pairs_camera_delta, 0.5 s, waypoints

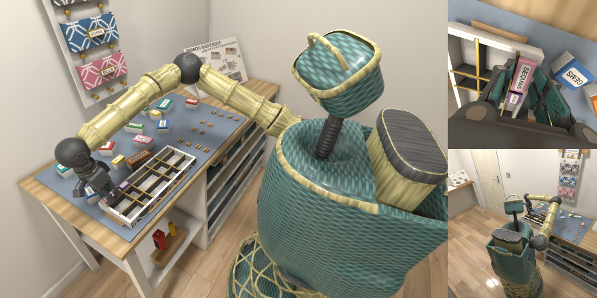R -403 156 865, 8 63 77, -86 -35 37, 35. Base. Camera 768, 3 -75 -66

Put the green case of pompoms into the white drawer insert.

position x=-1 y=-29 z=-2 rotation rx=+0.0 ry=+2.3 rz=+3.2 grip=+5 | base forward=+0 left=+0 turn_left=+0.0
